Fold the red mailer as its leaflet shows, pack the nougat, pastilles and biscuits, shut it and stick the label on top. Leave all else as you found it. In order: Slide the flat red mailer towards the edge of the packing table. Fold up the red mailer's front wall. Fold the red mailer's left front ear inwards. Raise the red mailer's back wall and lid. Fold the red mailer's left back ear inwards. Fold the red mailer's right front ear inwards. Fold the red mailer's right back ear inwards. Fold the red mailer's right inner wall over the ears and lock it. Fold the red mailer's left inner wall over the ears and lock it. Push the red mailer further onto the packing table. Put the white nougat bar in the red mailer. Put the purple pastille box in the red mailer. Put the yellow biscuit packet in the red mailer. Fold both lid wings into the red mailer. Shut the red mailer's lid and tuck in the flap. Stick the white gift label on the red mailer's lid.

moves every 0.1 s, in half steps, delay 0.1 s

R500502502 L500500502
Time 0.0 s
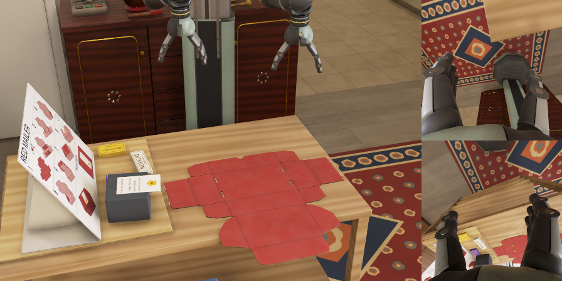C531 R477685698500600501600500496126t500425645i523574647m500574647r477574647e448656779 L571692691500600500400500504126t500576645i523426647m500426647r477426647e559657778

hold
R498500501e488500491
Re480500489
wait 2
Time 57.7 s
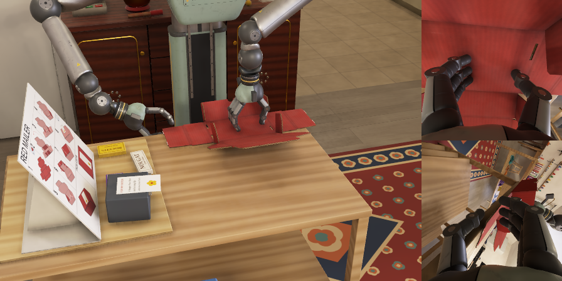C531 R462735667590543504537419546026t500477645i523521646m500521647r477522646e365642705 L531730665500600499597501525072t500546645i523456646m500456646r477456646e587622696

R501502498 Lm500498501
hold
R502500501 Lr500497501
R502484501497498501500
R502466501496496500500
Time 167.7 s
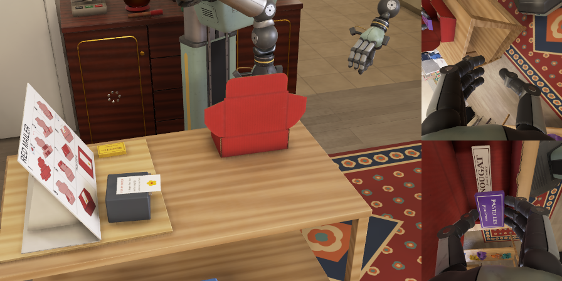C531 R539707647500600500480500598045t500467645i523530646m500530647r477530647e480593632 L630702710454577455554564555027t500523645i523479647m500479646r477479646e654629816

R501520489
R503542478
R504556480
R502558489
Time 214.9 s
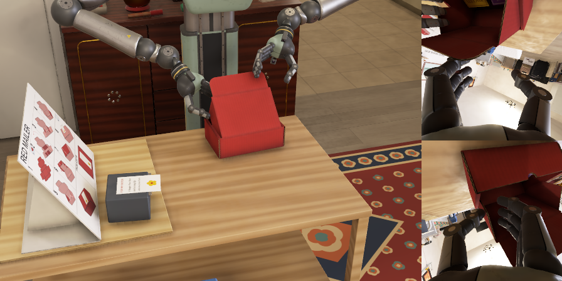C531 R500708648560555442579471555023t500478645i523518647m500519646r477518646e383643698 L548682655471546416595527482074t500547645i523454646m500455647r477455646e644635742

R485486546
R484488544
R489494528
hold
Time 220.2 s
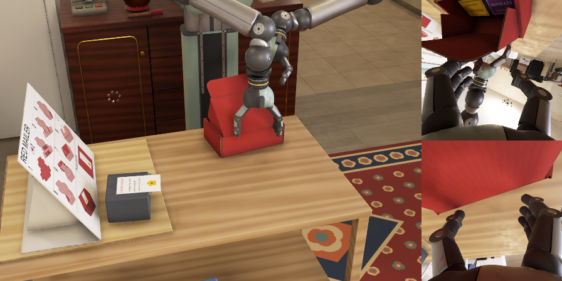C531 R535713623499600499599501514104t500438645i523560647m500560647r477560647e481618670 L545687661475546415595526486074t500547645i523454647m500455647r477455646e641644741

R498508520502490500500e498492498
R497520514
R497520506500500500500 L498502502i500500499
R494514497500506498500 L501500494498506500500
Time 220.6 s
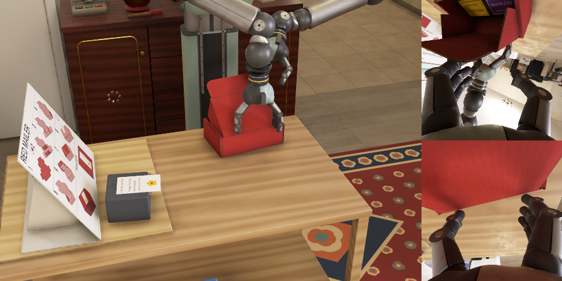C531 R535713626499600500598501521104t500438645i523560647m500560647r477560647e479616670 L545687661475546415596526486074t500547645i523454647m500455647r477455646e642644741

R491508494500510498500 L504502489498510500500
R489508492500512498500 L507504485500512500500
R490506490500514498500 L507504483500512500500i500501500
R490502488500514498500 L507502485500512500500
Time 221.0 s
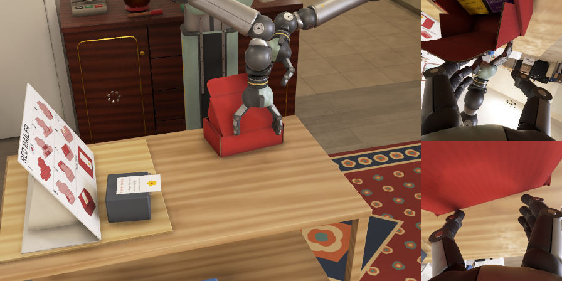C531 R534715625499600500599501515104t500438645i523560647m500560647r477560647e480617670 L546687659470545416594526480074t500547645i523454646m500455647r477455646e643640743

R492502490500512500500 L507502487500512500500
L503502493
hold
hold
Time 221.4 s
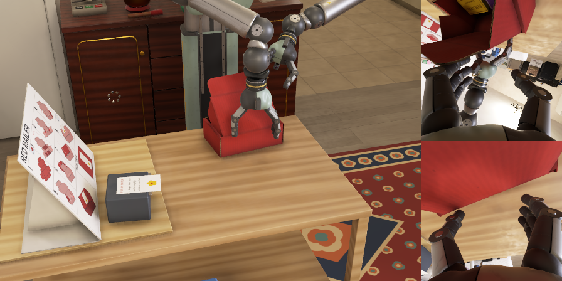C531 R533715622499600500600501507104t500438645i523560647m500560647r477560647e481618670 L548687655464546419593526473074t500547645i523454646m500455647r477455646e645637745

R496498501
R496484501
R497472504 Li500500501
R502478513500494498500
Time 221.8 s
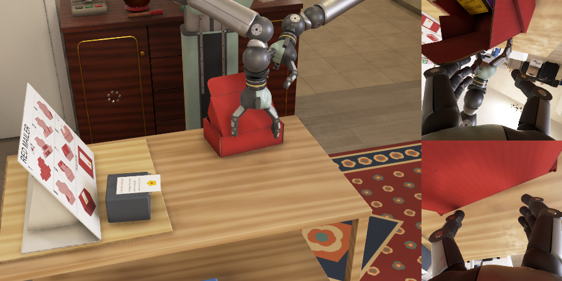C531 R533713622499600500600501507104t500438645i523560647m500560647r477560647e480618670 L548687655464546419593526473074t500547645i523455646m500455647r477455646e645637745

R504492521500486498500 L497500504
R504498523500482500500 L492498509500496502500
R504502521500484500500 L489494516500492502500e496498491
R503508515500490500500 L486492520499488504500
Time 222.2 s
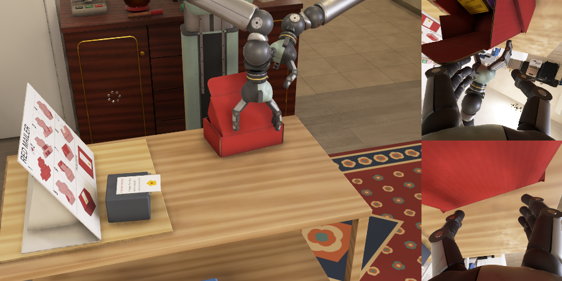C531 R534710625500600500599500515104t500438645i523560647m500560647r477560647e478614669 L547686656464545418593527475074t500547645i523455647m500455647r477455646e645637745

R499516506 L486492520497488504500
R498520502 L484494519497488504500i500500499
R498518502 L486494518499488504500
R496510501 L492496511
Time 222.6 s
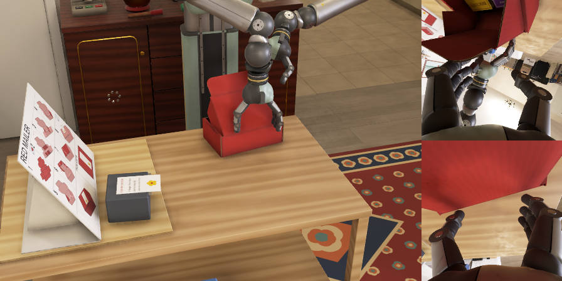C531 R534713627500600500598500520104t500438645i523560647m500560647r477560647e478615669 L545684660470544415594530482074t500547645i523455647m500455647r477455646e643641743

R496504501 Li500499500
L497502504
R497504504
hold
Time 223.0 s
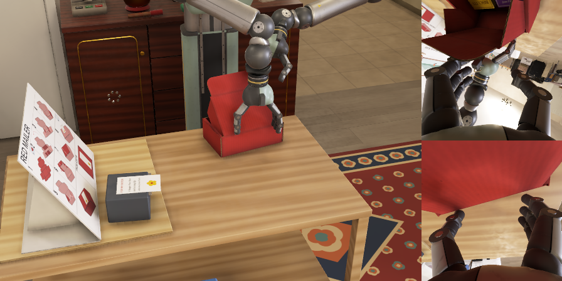C531 R534714627499600500598501520104t500438645i523560647m500560647r477560647e479616669 L544683661472544414594531485074t500547645i523455646m500455647r477455646e642642742

R497502504
R497492504
R497484506t500499500
R497486507498496498500
